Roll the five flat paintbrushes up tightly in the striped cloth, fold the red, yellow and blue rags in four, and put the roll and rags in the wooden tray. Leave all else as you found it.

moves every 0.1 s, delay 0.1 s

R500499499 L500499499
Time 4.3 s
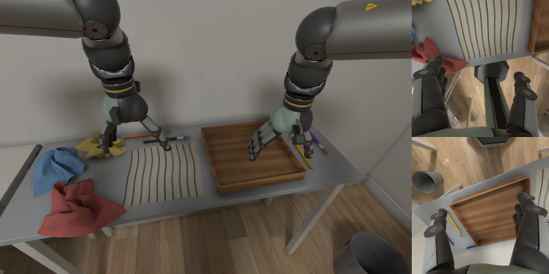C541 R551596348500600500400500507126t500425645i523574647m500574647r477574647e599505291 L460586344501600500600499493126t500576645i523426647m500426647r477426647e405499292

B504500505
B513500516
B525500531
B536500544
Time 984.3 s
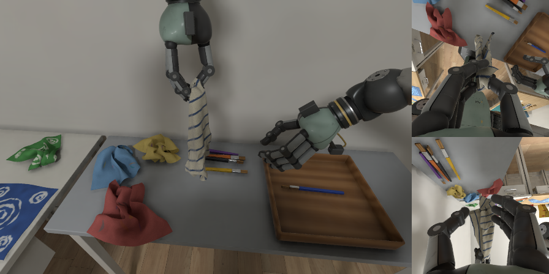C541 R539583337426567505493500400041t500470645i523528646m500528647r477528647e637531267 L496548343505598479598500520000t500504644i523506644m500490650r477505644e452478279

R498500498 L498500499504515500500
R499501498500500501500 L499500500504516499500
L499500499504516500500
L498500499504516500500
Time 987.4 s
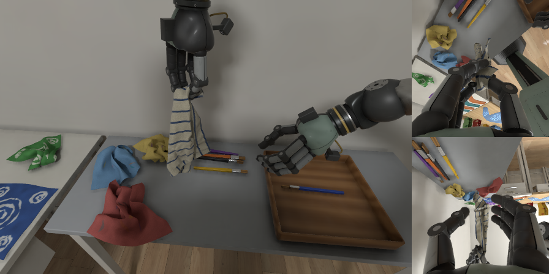C541 R538585336424564506493500400041t500470645i523528646m500528647r477528647e639534266 L495550344493600495559500419000t500504644i523506644m500489650r477505644e457476272

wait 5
R497499501500499500500
R494499503500498500500
R489499505500495500500
R484500508500492500500
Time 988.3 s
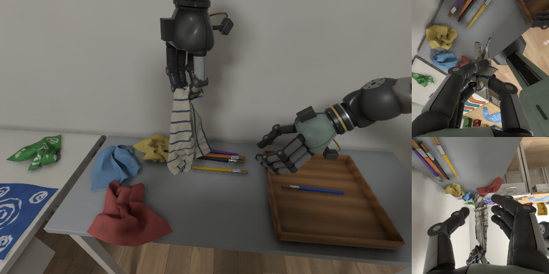C541 R537585336423564504494500400041t500470645i523528646m500528647r477528647e638533268 L495550345493600495559500419000t500504644i523506644m500489650r477505644e457476272

R480500511500490500500
R478500512500489500500
R477500512501489500500
R477500513501489500500e472490530
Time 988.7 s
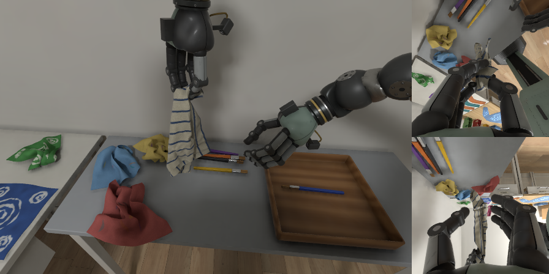C541 R529585341424564493509499400041t500470645i523528646m500528647r477528647e630530279 L495550345493600495559500419000t500504644i523506644m500489650r477505644e457476272

R477500512500489499500
R477500511500490499500
R476501506500492500500
R475500501500495500500
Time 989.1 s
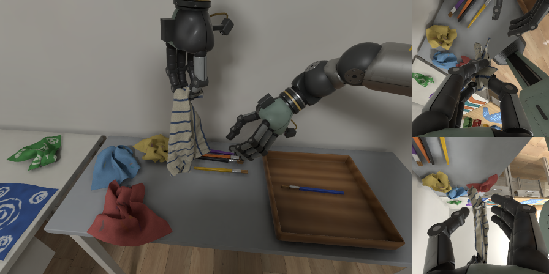C541 R519586346426565481525500403041t500470645i523528646m500528647r477528647e618526291 L495550344493600495559500419000t500504644i523506644m500489650r477505644e458476272

R475499496
R476499493
R478499492
R481499494
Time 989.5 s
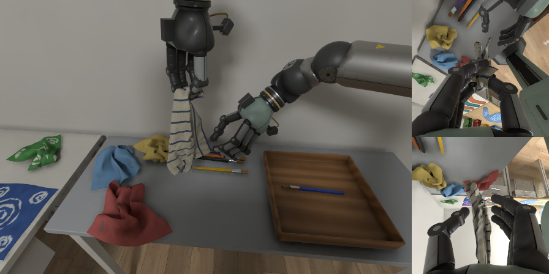C541 R509586345427565477530499405041t500470645i523528646m500528647r477528647e612527296 L495550344493600495559500419000t500504644i523506644m500489650r477505644e458476272

R486499496
R491500497
R496500497
hold
